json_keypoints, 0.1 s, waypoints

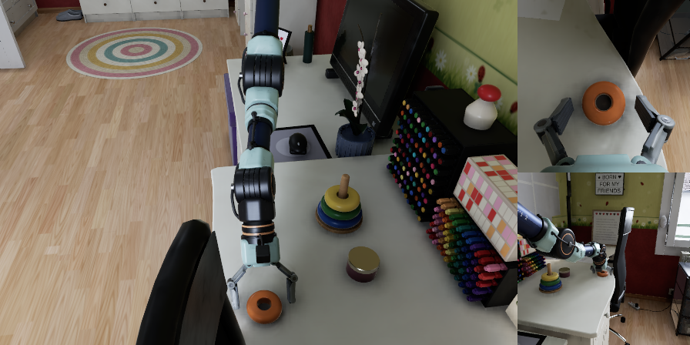R 712 -111 17, 61 0 -79, 0 -100 0, 96. Camera 1149 -179 705, -77 10 -63, 13 99 0
{"arm": {"points": [637.8, -110.6, 111.9, 711.5, -52.8, 17.1, 711.6, -168.8, 17.4]}}

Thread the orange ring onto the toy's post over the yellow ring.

{"arm": {"points": [637.8, -110.1, 111.9, 711.5, -52.3, 17.1, 711.7, -168.3, 17.5]}}
